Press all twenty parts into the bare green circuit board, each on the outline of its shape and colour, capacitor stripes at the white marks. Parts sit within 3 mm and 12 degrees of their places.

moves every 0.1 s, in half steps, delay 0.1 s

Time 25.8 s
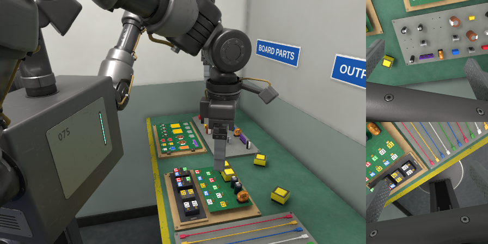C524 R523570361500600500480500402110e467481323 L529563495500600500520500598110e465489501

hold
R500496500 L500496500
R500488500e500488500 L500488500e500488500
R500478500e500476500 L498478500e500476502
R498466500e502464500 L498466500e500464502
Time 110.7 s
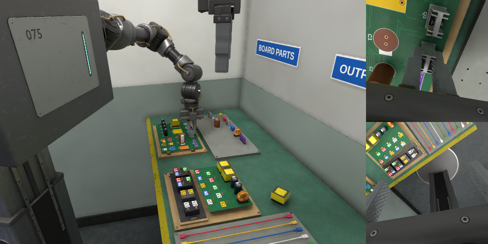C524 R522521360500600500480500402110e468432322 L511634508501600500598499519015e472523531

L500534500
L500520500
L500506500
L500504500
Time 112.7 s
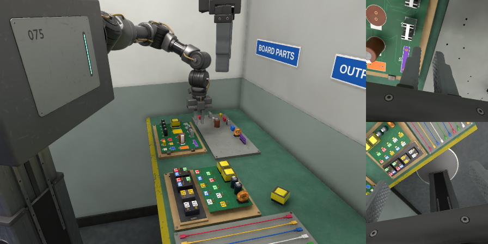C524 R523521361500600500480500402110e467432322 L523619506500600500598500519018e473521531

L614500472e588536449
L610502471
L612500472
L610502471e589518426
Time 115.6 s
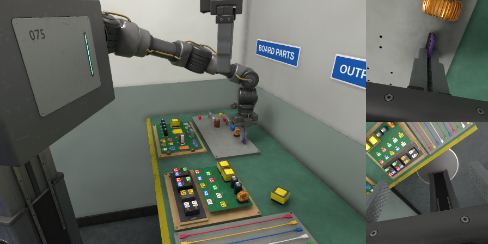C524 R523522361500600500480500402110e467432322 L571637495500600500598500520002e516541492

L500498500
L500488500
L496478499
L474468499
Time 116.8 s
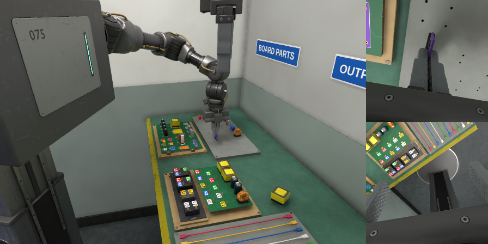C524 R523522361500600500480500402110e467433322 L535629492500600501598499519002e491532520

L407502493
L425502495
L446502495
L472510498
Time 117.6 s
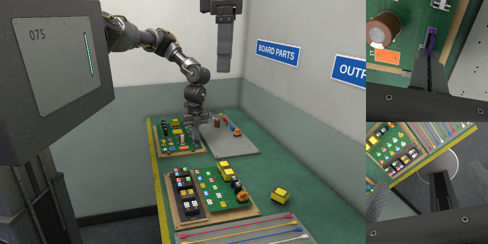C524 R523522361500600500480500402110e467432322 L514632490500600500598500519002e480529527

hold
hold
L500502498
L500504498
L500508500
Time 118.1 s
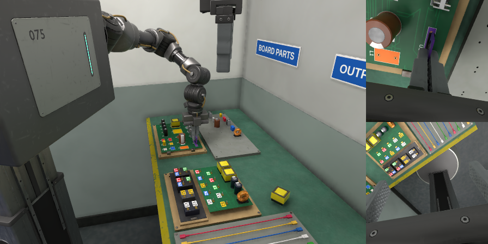C524 R523522361500600500480500402110e467432322 L515632490500600500598500519002e480529527

L500512500
L500518500
L500524500
L500528500
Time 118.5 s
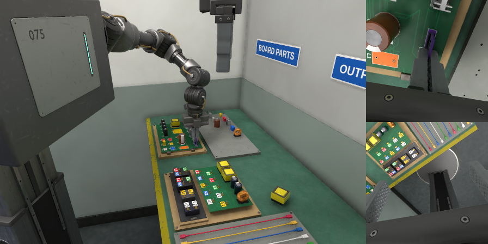C524 R523522361500600500480500402110e467432322 L515635490500600500598500519002e480530527

L500530500500500500500
L500532500
L500530500
L500518500
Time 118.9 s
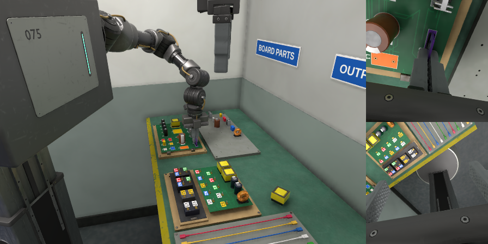C524 R522522360500600500480500402110e468432322 L515635490501600500598499520002e480530527

L500504500
L500502500
hold
hold
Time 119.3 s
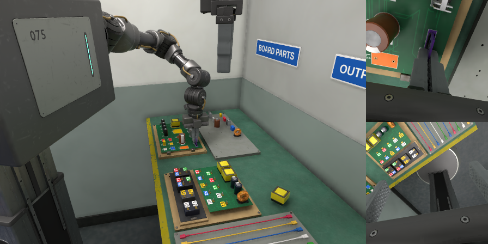C524 R523522361500600500480500402110e467433322 L515635490500600500598500519002e480530527

hold
L500502500500500500511
hold
hold
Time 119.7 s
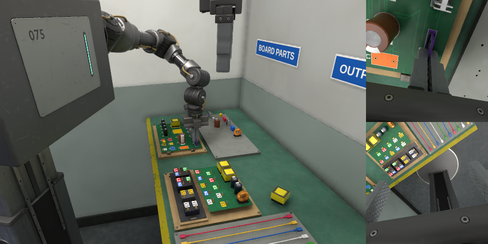C524 R523522361500600500480500402110e467432322 L515635490500600500598500520002e480530527

hold
L500498498
L500486498
L500472498
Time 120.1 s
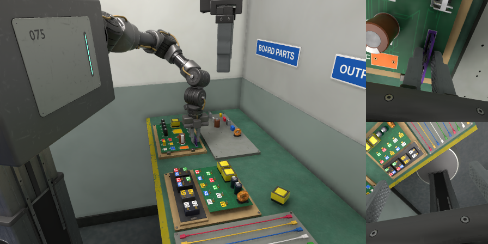C524 R523522361500600500480500402110e467432322 L515635490500600500598500520013e480530527

L503450495
L509434486500498500540
L529440459500494500540
L549456430500490500540
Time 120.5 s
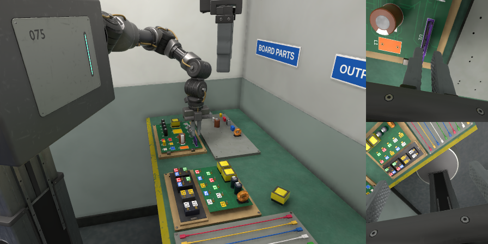C524 R523522361500600500480500402110e467432322 L516624488500600500598500521013e479526528

L564478409500488500538e585530444
L569494404500486502500e596524432
L569500404500484502500e599506424
L566500405500482500500e596494418
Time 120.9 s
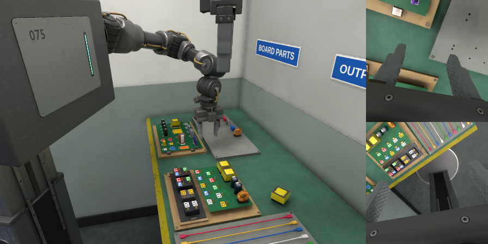C524 R523522361500600500480500402110e467432322 L529620470500600500596500529057e494531518

L564498405502480498500e593482413
L564498405500478500500e586480407
L567498403500478500500e576484405
L569500404500478500500e569486400
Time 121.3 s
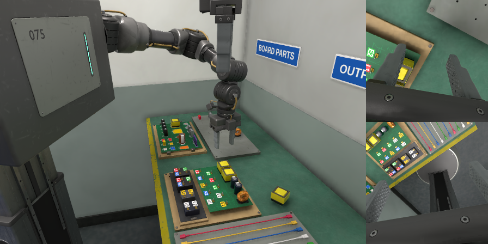C524 R523522361500600500480500402110e467432322 L543620451500600500590500543057e514528501

L567500403500478500500e560492398
L567500403500476498500e549500398
L566500405500478498500
L567500403500480500500
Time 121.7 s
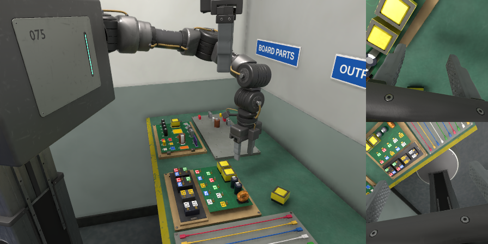C524 R523522361500600500480500402110e467432322 L558620431500600500582500558057e527526480

L566498405500482500500
L564502407500484498500
L563512411500486498500
L557524420500488498500
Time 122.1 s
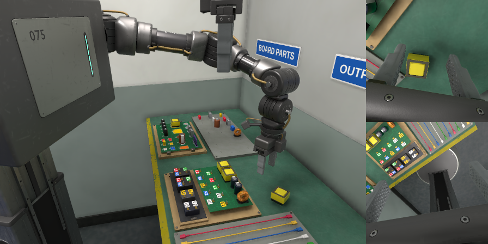C524 R523522361500600500480500402110e467433322 L572620412500600500574500568057e534528455

L540538443498492498500
L523546466498496498500
L513542488500498498500
L505528497
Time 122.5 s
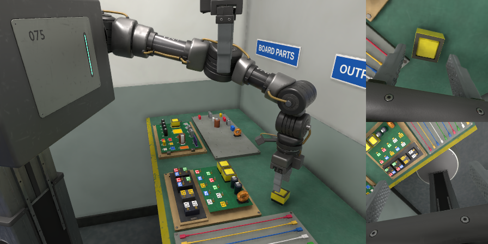C524 R523522361500600500480500402110e467433322 L579628401500600500570500571057e533533432

L502514502
L500506500500500500500
hold
L498500500
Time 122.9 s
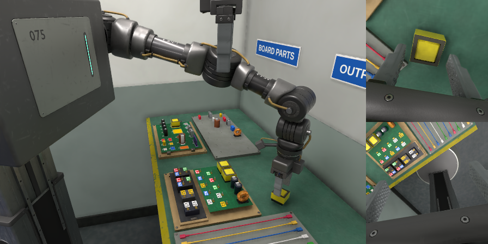C524 R523522361500600500480500402110e467433322 L580631401500600500570500572057e532536428

hold
hold
L500506502
L500514502
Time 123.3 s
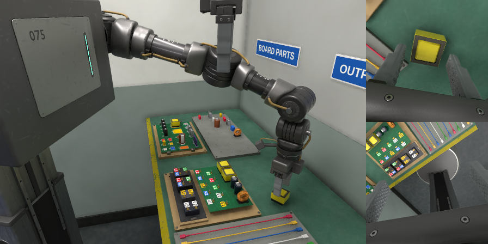C524 R523522361500600500480500402110e467433322 L580631401500600500570500572057e532536428

L500522500
L502526500
L500526500
L500520500
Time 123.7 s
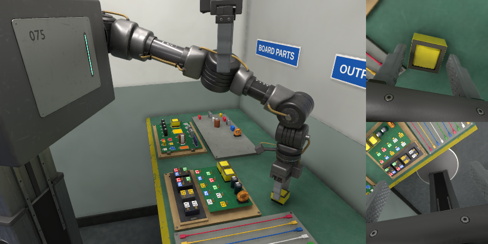C524 R523522361500600500480500402110e467433322 L580635401500600500570500572057e530539425

L500514500
L500508500
hold
hold
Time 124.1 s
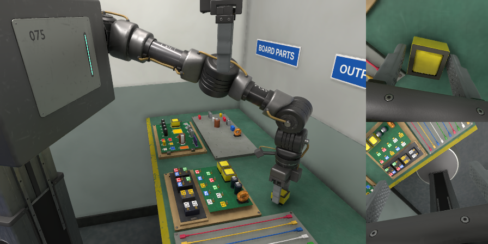C524 R523522361500600500480500402110e467433322 L580638401500600500570500572057e529542422

L500500500500500500460
L500500500500500500460
L500500500500500500460
hold
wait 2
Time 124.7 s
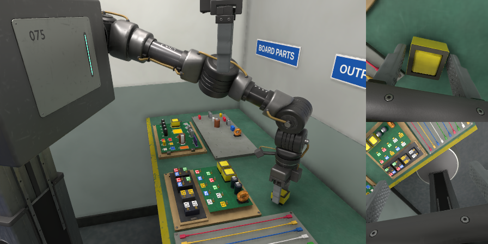C524 R523522361500600500480500402110e467433322 L580638401500600500570500572057e529542421

hold
L500498500500500500460
L500498500500500500490
L500498500500500500490
L500498500500500500490
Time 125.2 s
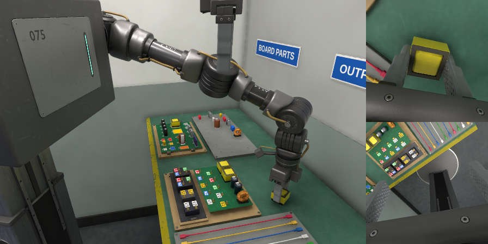C524 R523522361500600500480500402110e467433322 L580638401500600500570500572042e529542422

L498488500
L498474502
L491450514
L480434529
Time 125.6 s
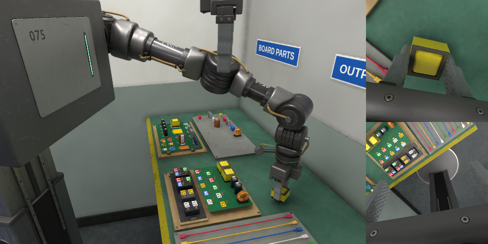C524 R523522361500600500480500402110e467433322 L580635401500600500570500572042e530540425

L464428554498502500500e523448637
L448436573500504502500
L439450588500508502500e496458638
L434466593500510502500e486464630
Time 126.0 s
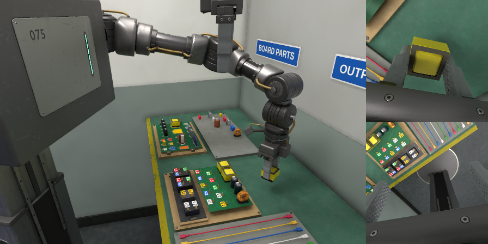C524 R523522361500600500480500402110e467432322 L571622413501600500571499570042e534531451

L431478598500512502500e474472627
L429486598500512502500e465482619
L429490598500514502500
L429496598500514500500
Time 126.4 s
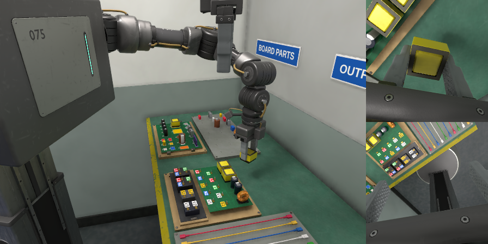C524 R523522361500600500480500402110e467432322 L557617432500600500577500564042e529525477

L431498598500516500500
L431500596502516502500
L431498596502518502500
L431500596500518500500
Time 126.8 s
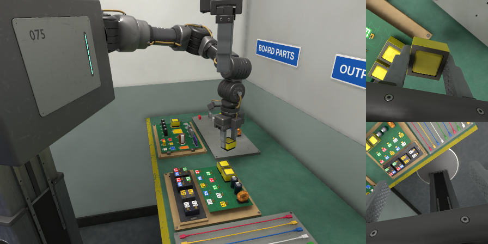C524 R523522361500600500480500402110e467433322 L541617455500600500585500553042e513523502

L434500595500518500500
L431500598500520500500
L433498597500520502500e413480574
L431498596500518502500e406484569
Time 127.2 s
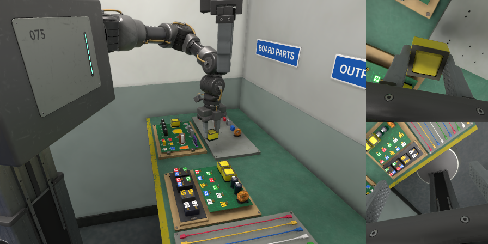C524 R523522361500600500480500402110e467433322 L529617472500600500591500542042e501522516

L434498595500516500500e401482564
L434498595502516500500
L434498595502514500500
L431500596500512500500
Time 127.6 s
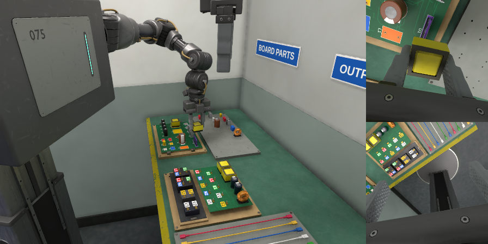C524 R523522361500600500480500402110e467433322 L513617495500600500595500530042e475517531

L431506596500512500500
L434512595500512500500
L440522586500510500500
L445534579500508500500
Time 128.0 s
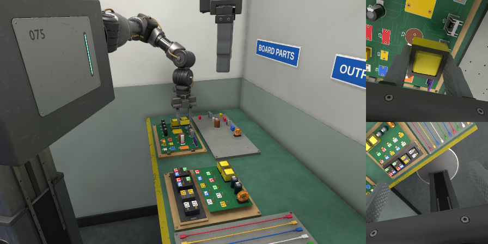C524 R523522361500600500480500402110e467433322 L499620514500600500597500522042e456512536

L462546556502506500500
L479550532
L492540511
L498526502
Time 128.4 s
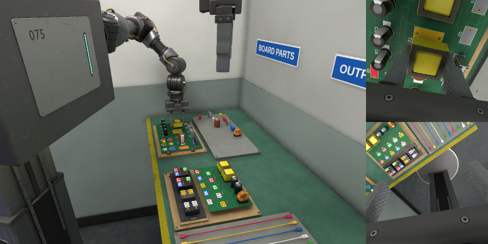C524 R523522361500600500480500402110e467432322 L493630522499600500598500520042e456513536

L500512498
hold
hold
hold
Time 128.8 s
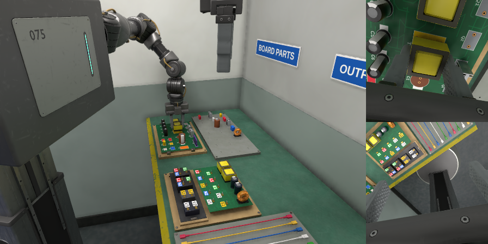C524 R523522361500600500480500402110e467433322 L493632522500600500598500520042e457513536

hold
L500500498
L500506498
L498512500
L498516500
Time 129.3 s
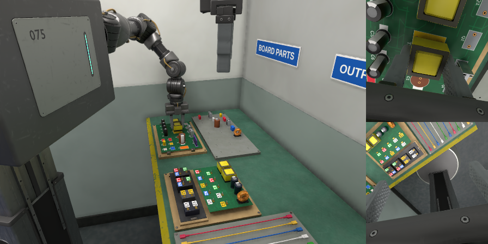C524 R523522361500600500480500402110e467433322 L493632522500600500598500520042e458514536

L500520500
L500526500498500500500
L500528498
L500530500
